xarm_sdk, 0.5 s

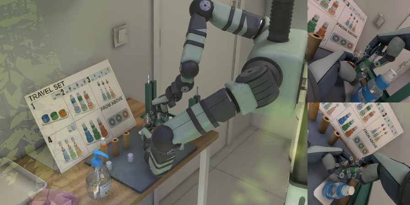R 455 -6 101, 0 0 -100, 98 -18 0, 15, tips 11 25 104, 20 53 105, 5 53 105, -9 36 47. L 457 -1 69, -21 -98 -5, -98 21 1, 24, tips 11 -22 104, 20 -58 106, 6 -59 106, -9 -36 47. Base. Camera -63 1332 953, 33 -81 -48, -93 -37 0
right.set_servo_cartesian([454.9, -6.3, 101.2, 179.8, -0.2, 79.5])
right.set_gripper_position(158)
right.move_thumb(10.6, 25.3, 104.3)
right.move_index(19.7, 52.7, 105.1)
right.move_middle(5.2, 53.1, 104.8)
right.move_ring(-9.0, 35.7, 47.1)
left.set_servo_cartesian([457.2, -0.8, 69.4, 166.0, -86.9, -88.2])
left.set_gripper_position(254)
left.move_thumb(10.8, -22.0, 103.5)
left.move_index(19.9, -58.2, 105.5)
left.move_middle(6.4, -59.2, 106.0)
left.move_ring(-9.0, -36.3, 47.1)
base.move(0.0, 0.0, 0.0)

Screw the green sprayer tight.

right.set_servo_cartesian([454.5, -7.1, 101.7, 179.8, -0.1, 90.3])
right.set_gripper_position(167)
right.move_thumb(10.3, 24.5, 104.1)
right.move_index(19.7, 53.8, 105.1)
right.move_middle(5.2, 54.0, 104.7)
right.move_ring(-8.5, 35.3, 47.4)
left.set_servo_cartesian([458.4, 0.8, 69.5, 167.5, -86.9, -89.3])
left.set_gripper_position(264)
left.move_thumb(10.9, -20.8, 103.4)
left.move_index(20.1, -59.3, 105.6)
left.move_middle(6.2, -59.9, 106.2)
left.move_ring(-9.0, -35.9, 47.1)
base.move(0.1, -0.1, 0.0)
